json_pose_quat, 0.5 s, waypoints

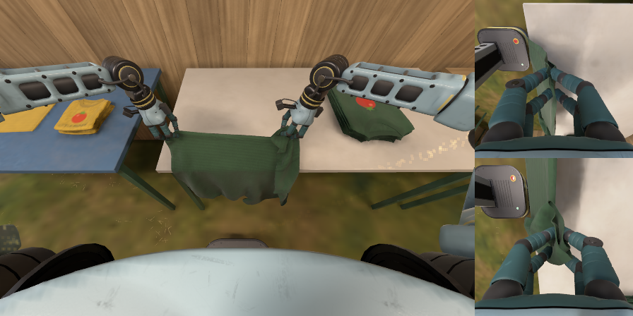R 492 -178 145, -1 17 -99, 100 1 0, 0, tips 18 0 130, 19 11 132, -19 8 132, -19 -8 132. L 490 233 144, 0 -17 -98, 100 0 0, 0, tips 19 0 129, 19 -12 133, -19 -7 132, -19 5 131. Base. Head 0 58. Camera 123 0 575, 53 0 -85, 0 -100 0
{"right": {"position": [0.492, -0.178, 0.145], "rotation": [0.063, -0.703, -0.706, -0.059], "gripper": 0.000, "thumb": [0.018, 0.000, 0.130], "index": [0.019, 0.011, 0.132], "middle": [-0.019, 0.008, 0.132], "ring": [-0.019, -0.008, 0.132]}, "left": {"position": [0.490, 0.233, 0.144], "rotation": [0.060, 0.704, 0.705, -0.063], "gripper": 0.000, "thumb": [0.019, 0.000, 0.129], "index": [0.019, -0.012, 0.133], "middle": [-0.019, -0.007, 0.132], "ring": [-0.019, 0.005, 0.131]}, "base": [0.000, 0.000, 0.000], "head": [0.001, 1.013]}

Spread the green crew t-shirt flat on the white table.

{"right": {"position": [0.537, -0.179, 0.122], "rotation": [0.059, -0.703, -0.706, -0.062], "thumb": [0.019, 0.028, 0.110], "index": [0.019, -0.033, 0.096], "middle": [-0.019, -0.035, 0.095], "ring": [-0.019, 0.035, 0.095]}, "left": {"position": [0.536, 0.234, 0.121], "rotation": [0.063, 0.703, 0.705, -0.060], "thumb": [0.019, -0.027, 0.110], "index": [0.019, 0.035, 0.095], "middle": [-0.019, 0.035, 0.095], "ring": [-0.019, -0.035, 0.096]}, "head": [0.000, 1.011]}
